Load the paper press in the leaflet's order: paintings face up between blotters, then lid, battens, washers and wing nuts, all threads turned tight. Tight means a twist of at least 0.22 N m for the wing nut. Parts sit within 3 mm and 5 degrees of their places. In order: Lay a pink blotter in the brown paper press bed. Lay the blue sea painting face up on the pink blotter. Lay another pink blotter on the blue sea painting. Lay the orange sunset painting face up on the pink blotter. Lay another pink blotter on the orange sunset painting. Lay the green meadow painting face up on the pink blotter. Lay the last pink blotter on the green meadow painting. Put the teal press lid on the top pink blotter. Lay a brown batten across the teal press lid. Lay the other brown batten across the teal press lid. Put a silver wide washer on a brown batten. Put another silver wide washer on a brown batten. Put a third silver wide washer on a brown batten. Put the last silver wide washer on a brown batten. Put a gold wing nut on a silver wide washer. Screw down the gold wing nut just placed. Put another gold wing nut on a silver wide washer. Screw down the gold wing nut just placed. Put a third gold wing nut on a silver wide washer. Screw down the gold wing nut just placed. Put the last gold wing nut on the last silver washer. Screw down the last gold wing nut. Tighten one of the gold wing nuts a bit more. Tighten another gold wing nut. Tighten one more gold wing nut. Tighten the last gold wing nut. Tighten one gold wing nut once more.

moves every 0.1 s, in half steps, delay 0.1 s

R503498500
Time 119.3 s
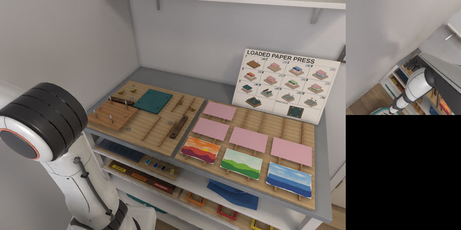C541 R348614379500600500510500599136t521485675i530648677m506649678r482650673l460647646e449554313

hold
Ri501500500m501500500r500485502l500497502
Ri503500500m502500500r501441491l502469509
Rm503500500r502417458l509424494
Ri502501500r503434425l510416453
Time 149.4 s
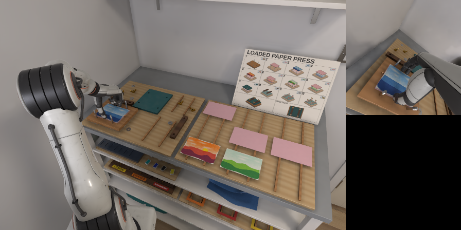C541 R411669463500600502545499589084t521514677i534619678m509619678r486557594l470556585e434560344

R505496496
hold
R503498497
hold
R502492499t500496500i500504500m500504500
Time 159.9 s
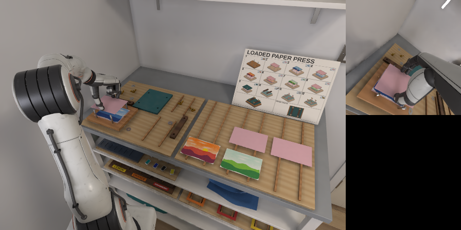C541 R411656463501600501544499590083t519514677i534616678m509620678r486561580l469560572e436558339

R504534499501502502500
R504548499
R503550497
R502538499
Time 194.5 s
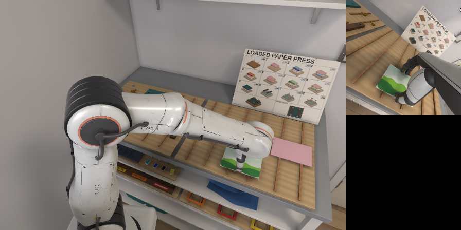C541 R561671383501600501542499591079t520516677i534615678m509619678r486558582l470558574e465556321

R419468544r500502499l500501499
R412480548
R407488549
R409490548r499502499
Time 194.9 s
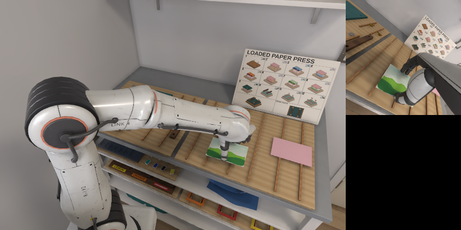C541 R545664392501600501543499590079t519516677i534615678m509619678r486560580l469559572e452554317

R407490549501500502500
R407490549
R406490550
R410490549501500502500
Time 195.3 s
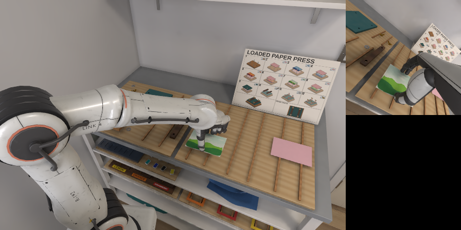C541 R524662402501600500543499590079t519516677i534615678m509619678r485561580l469560572e441554311

R409488551
R407490549
R406490550
R407490549
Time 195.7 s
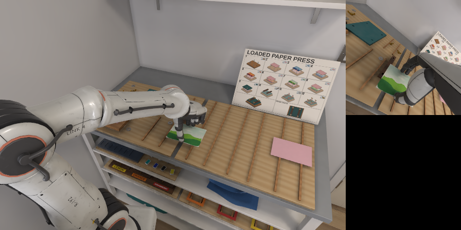C541 R504660413502600500543499590079t519516677i534615678m509619678r485561580l469560572e438555304

R409490551
R409490551
R407492549
R407492549
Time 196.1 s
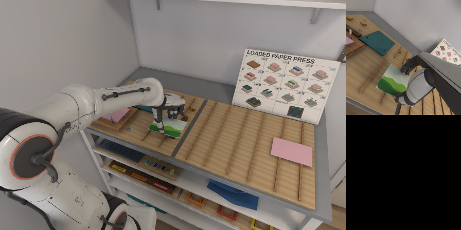C541 R484657424502600500543499590079t519516677i534615678m509619678r485561580l469560572e441555301

R406490550
R407490549
R410490549
R410490549
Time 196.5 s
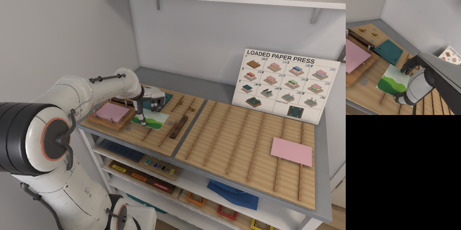C541 R463656435502600500543499590079t519516677i534615678m509619678r485561580l469560572e445554306

R410492549
R409492548
R409490548501500502500
R410488549
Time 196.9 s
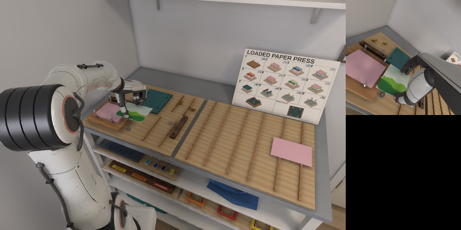C541 R443654446502600500543499590079t519516677i534615678m509619678r485561580l469560572e445554317

R412490548
R412494548
R419500544
R431506536
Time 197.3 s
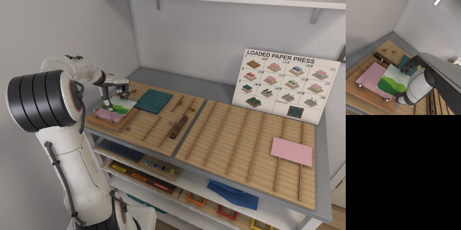C541 R422652457502600501544499590079t520516677i534615678m509619678r485561580l469560572e441555330

R454514524
R478518511
R494512502
hold
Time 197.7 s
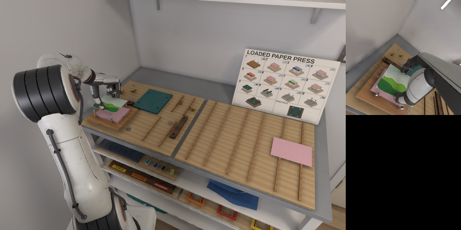C541 R411655463502600500544499590079t519517677i534615678m509619678r485561580l469560572e436558339

hold
hold
hold
hold
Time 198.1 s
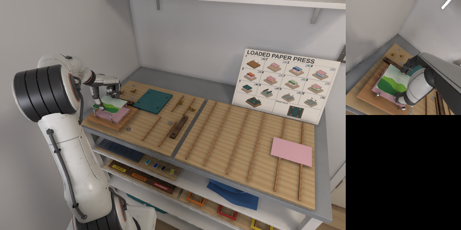C541 R411656463502600501543499590079t519517677i534615678m509619678r485561580l469560572e436558339

hold
R505496496
hold
hold
hold
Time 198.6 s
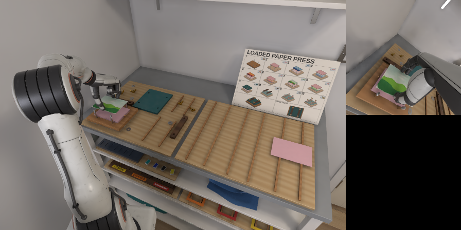C541 R411655463501600501543498590079t519517677i534615678m509619678r485561580l469560572e436558338

R500514497501504502500
R500530497501506502500
R500542497501504502500
R502546499
R502536499
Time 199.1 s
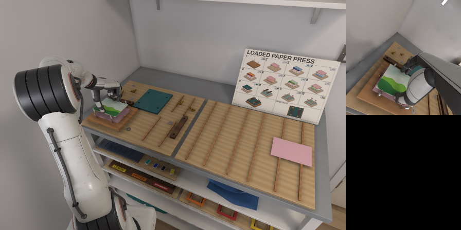C541 R411661463501600502546498589079t519517677i534615678m509619678r485561580l469560572e435558340

R503522497
R502508496
R502502499
R502498499t503517498i499492499m500491498r500499502l501499502
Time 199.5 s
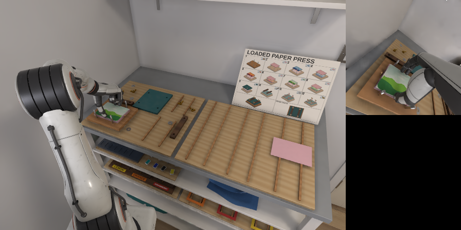C541 R411667463500600502546498589079t519517677i534615678m509619678r485561580l469560572e435559342

Rt502506500i500499500m500497499r500497509l502497507
Rt502498500i500504500m500500499r500498507l501497510
Rt501497500i500505500m500501500r500498510l501498508
Rt501496500l500499506
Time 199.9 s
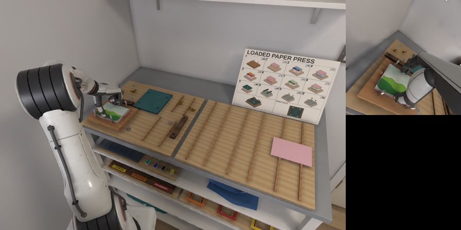C541 R411667463500600502546498589080t521516677i534616678m509619678r486558587l470556579e435559342

Rt500498500l500500502
Rr500500502l500500501
hold
hold
R502484499
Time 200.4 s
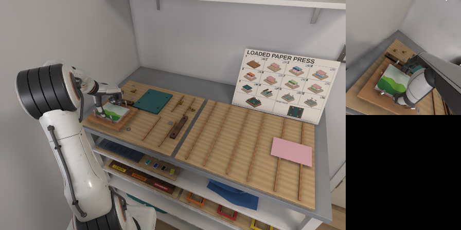C541 R411667463500600502546498589085t521513677i534620678m509620678r486557594l469556585e435559342

R502468499
R502448499
R502438496
R500434497
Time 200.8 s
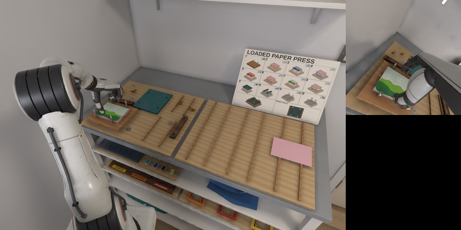C541 R411659463500600502546498589085t521513677i534620678m509620678r486557594l469556585e435558340

R502442499
R502456499
R503472497
R502486499
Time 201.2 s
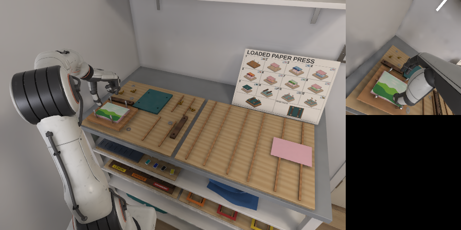C541 R411649462500600502546498589085t521513677i534620678m509620678r486557594l469556585e437557336

hold
hold
hold
B500500499
B502501491
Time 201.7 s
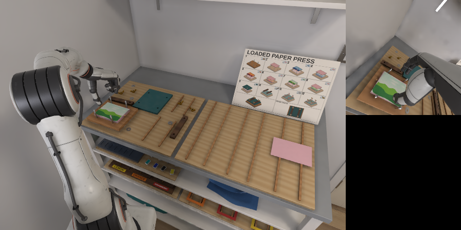C541 R411647463500600502546498589085t521513677i534620678m509620678r486557594l469556585e437557336

B505503475
R503500500500500500500 B509504458
B512505446
B513506439
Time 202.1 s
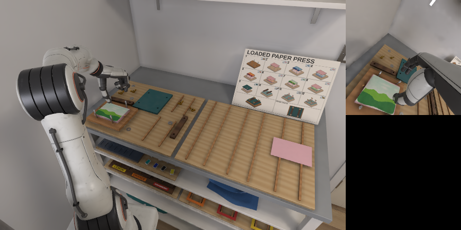C541 R425648468501600502554498584085t521513677i534620678m509620678r486557594l469556585e439557339

B513507435
B513506440
R502496496 B511505449
B508504461
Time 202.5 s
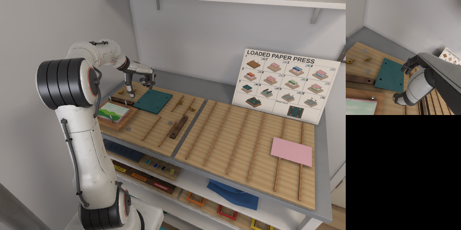C541 R455648475501600502569498573085t521513677i534620678m509620678r486557594l469556585e445557345

B504502476
hold
hold
hold
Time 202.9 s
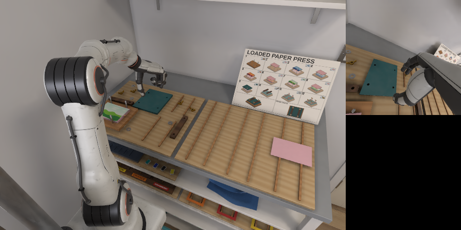C541 R465647475501600502573498568085t521513677i534620678m509620678r486557594l469556585e447557347

hold
hold
hold
R510484494t500496500i500504500m500504500
R524474485500498500500
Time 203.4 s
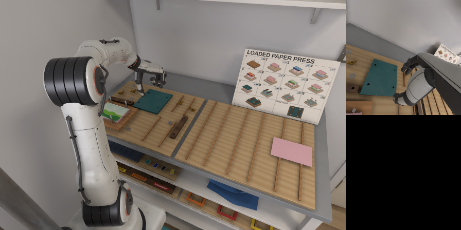C541 R465647475501600501573498568086t521513677i534620678m509620678r486557594l469556585e447557347

R553480470500496500500
R577498457500494500500
R593508451501494502500
R596512448500494500500
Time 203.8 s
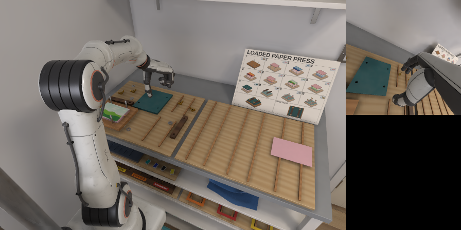C541 R478645468501600501570498571093t521510677i534624678m509623678r486557594l469556585e449555341

R596514448500494500500
R597514447500494500500
R597514447502494499500
R597516447500494497500
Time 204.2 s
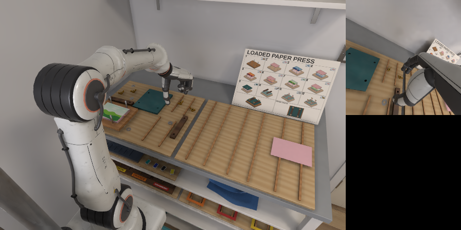C541 R499648457500600502566499575093t521510677i534624678m509624678r486557594l469556585e451554334

R597516447499496498500
R596514448499494498500
R596514448500494497500
R597514447500494497500
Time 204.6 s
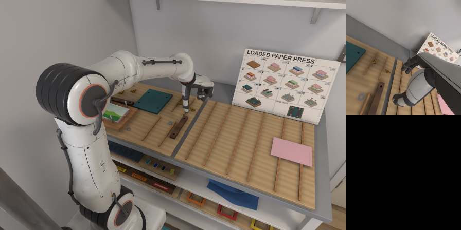C541 R521652446500600501562499578093t521510677i534624678m509624678r486557594l469556585e453554332

R596516448499494498500
R596516448499494498500
R597516447499494498500
R596514448500494497500
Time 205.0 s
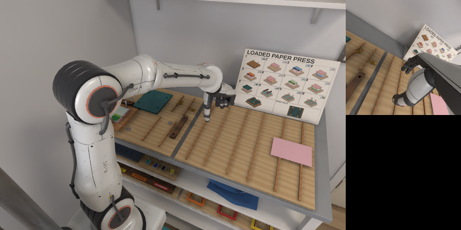C541 R542656435500600501559499581093t521510677i534624678m509624678r486557594l469556585e458555335

R597516447500494497500
R596516446499494498500
R596514448499494498500
R594514450500494497500
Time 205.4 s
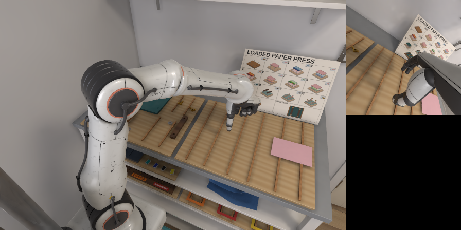C541 R564659424500600501554499584093t521509677i534624678m509624678r486557594l469556585e469557338

R594514450500494497500
R596516448499494498500
R593516448500494500500
R593516448502494499500
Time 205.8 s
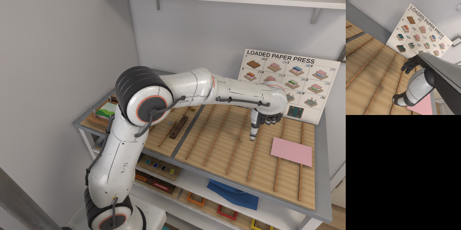C541 R585663413500600501550500587093t521510677i534624678m509624678r486557594l469556585e483562340

R596514448500494497500
R593514451499494498500
R587512453499494498500
R575512458500496497500
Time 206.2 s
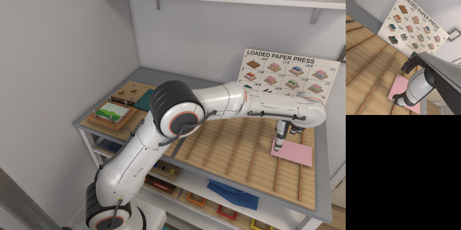C541 R606667403499600501545500589093t521509677i534624678m509624678r486557594l469556585e499572340

R555508468500496497500
R535504480
R515500490
hold
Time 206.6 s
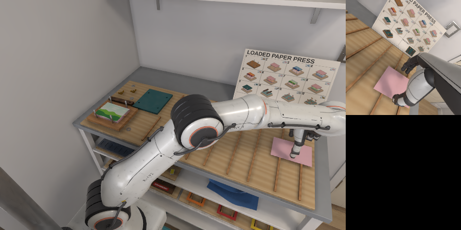C541 R617669396500600501543500590093t521509677i534624678m509624678r486557594l469556585e510580339

R496496501
hold
hold
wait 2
R496496501
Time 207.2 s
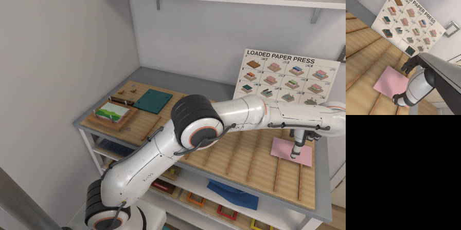C541 R617669397500600501543499590093t521509677i534624678m509624678r486557594l469556585e510580339

hold
hold
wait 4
R497508497
R497516497503500500500
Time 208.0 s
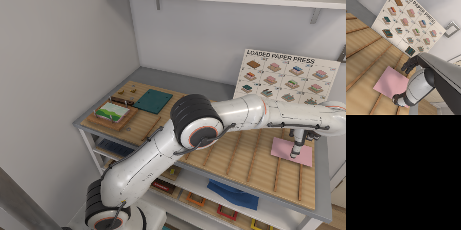C541 R617669397500600501543499590093t521509677i534624678m509624678r486557594l469556585e510580339

R499520498
R497518500
R497518500
R497514500
